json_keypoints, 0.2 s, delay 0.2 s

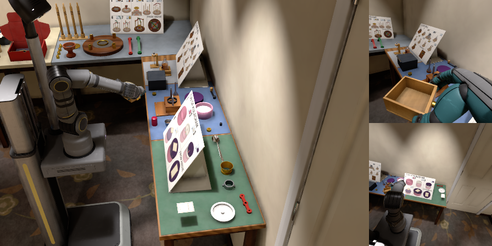R 340 204 221, -32 51 -79, 85 53 0, 52, tips 12 8 104, 20 72 105, 5 72 105. Base. Camera 355 -1382 1275, 12 78 -62, 99 -15 0
{"arm": {"points": [379.3, 142.5, 315.9, 309.9, 185.0, 220.6, 370.7, 223.3, 220.6], "thumb": [12.1, 7.6, 104.4], "index": [19.9, 71.9, 105.3], "middle": [5.3, 72.3, 105.0]}, "base": [0.0, 0.0, 0.000]}

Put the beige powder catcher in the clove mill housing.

{"arm": {"points": [379.1, 142.5, 316.0, 315.9, 188.9, 220.8, 364.3, 219.4, 220.8], "thumb": [15.0, 38.6, 97.4], "index": [18.9, 56.7, 103.6], "middle": [4.5, 55.9, 101.4]}, "base": [-20.2, 79.0, 0.000]}
